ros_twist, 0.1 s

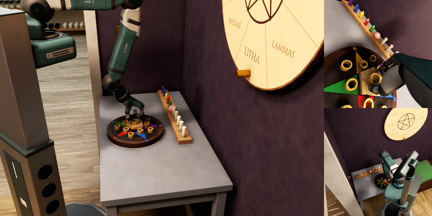R 358 -170 63, -6 0 -100, 87 -49 -5, 17, tips 16 24 124, 16 68 125, 7 44 63. Base. Camera -519 -1061 782, 68 57 -46, 64 -77 1

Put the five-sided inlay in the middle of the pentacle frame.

twist: {linear: {x: 0.000, y: 0.000, z: -0.017}, angular: {x: -0.05, y: 0.01, z: 0.09}}
gripper: {position: 0.002}
thumb: {thumb_x: 0.000, thumb_y: 0.000, thumb_z: 0.000}
index: {index_x: 0.000, index_y: 0.000, index_z: 0.000}
middle: {middle_x: 0.000, middle_y: 0.000, middle_z: 0.000}
cmd_vel: {linear: {x: 0.000, y: 0.000}, angular: {z: 0.00}}
